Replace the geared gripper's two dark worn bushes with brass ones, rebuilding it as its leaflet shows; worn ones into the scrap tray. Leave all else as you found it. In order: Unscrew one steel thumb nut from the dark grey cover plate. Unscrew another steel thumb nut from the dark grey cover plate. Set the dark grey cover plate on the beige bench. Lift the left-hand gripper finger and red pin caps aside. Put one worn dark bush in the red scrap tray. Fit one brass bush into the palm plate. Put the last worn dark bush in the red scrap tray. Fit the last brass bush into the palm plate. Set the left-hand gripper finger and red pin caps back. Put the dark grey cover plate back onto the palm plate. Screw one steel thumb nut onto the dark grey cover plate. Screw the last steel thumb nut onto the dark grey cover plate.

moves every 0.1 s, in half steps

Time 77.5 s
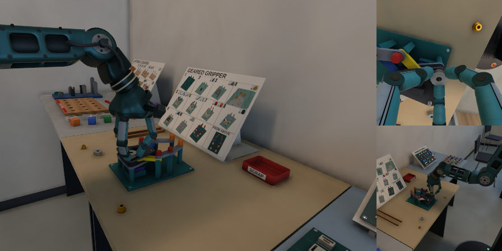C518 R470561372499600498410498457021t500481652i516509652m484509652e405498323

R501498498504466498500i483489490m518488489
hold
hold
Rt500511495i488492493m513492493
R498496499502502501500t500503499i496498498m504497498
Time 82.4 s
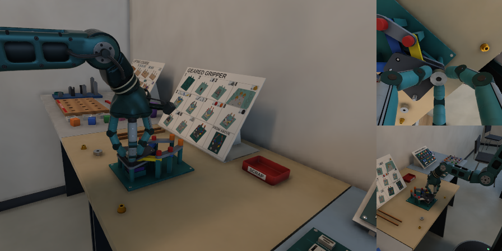C518 R470561371500600499433499426024t500478652i517510653m483510653e405498320

R500500500502456501500t500510496i490494494m511494494
R500500500501422503500t500512495i487492492m513492492
R500500500502402501500t500512495m513492493
R500500500502394501500t500513495i485492492m515492492
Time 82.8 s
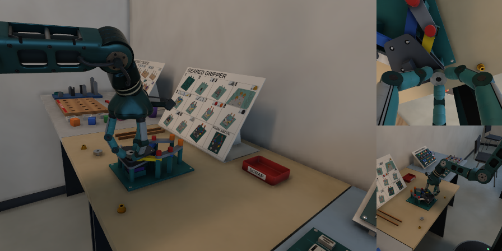C518 R470561371499600499484499401021t500480652i516509652m484509651e410497321

R500498500502392501500t500514494i484491491m516491491
R500498500502390501500t500515493i483490490m517490490
R500500500502390501500
R500498500502390501500
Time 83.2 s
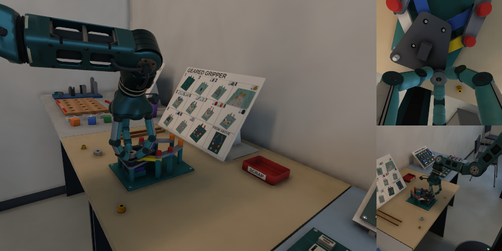C518 R470561371500600500559500420021t500481652i516509652m484509651e422492326

R500498500499392502500
R500498500499392502500
R498498499501392503500
R498498499502392501500
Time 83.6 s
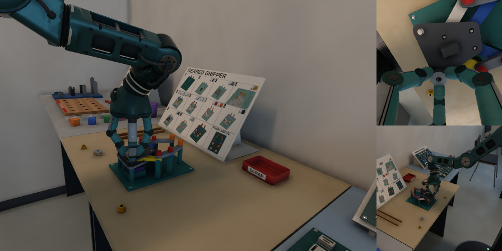C518 R470561372499600500599501486021t500481652i516509652m485509651e434482335

R498498499500392500500
R498498499500390500500
R498498499499390502500
R498498499499392502500
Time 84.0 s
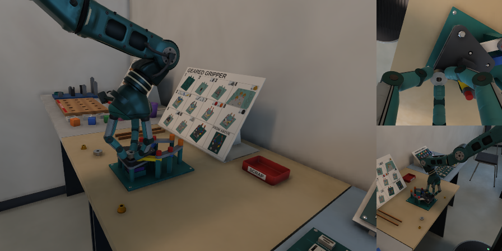C518 R470561372499600500579501561020t500481652i516509652m484509651e438474345

R498498499500392500500
R497500498500392500500
R497498498500390500500
R498498499501390498500m518491490
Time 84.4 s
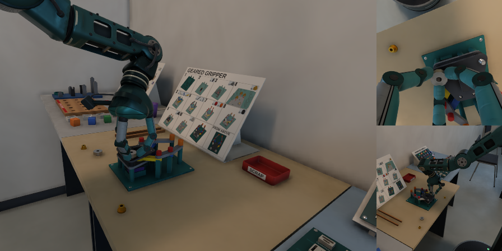C518 R470560372498600499512501599020t500481652i516509652m484509651e430479347

R498500499503392499500m518491490
R498500499503392499500m518491490
R499498497501390498500m518491490
R498498499501390498500m518491490
